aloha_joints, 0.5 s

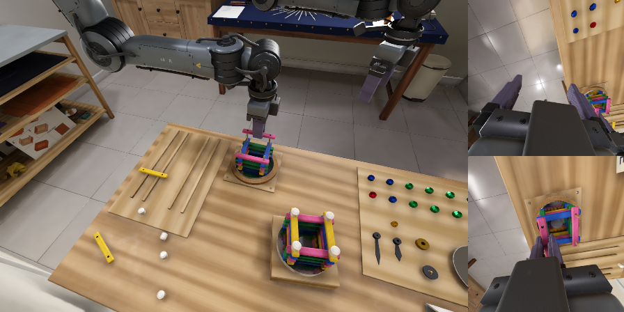R joints 9 -6 -32 81 -7 -93 13, 418 12 124, 0 0 -100, 45 -89 0, 13. L joints 29 1 1 71 3 -100 -5, 594 270 220, 0 0 -100, 0 -100 0, 94. Torso joints 632. Base. Camera 705 -351 556, -48 44 -76, 70 71 -3
[0.511, 0.023, 0.021, 1.238, 0.057, -1.750, -0.086, 1.00, 0.162, -0.111, -0.565, 1.419, -0.115, -1.619, 0.226, 0.14, 0.632, 0.000, 0.000, 0.000]

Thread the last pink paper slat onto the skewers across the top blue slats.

[0.512, 0.023, 0.021, 1.238, 0.057, -1.750, -0.086, 1.00, 0.168, -0.109, -0.571, 1.363, -0.110, -1.568, 0.229, 0.11, 0.632, 0.000, 0.000, 0.000]
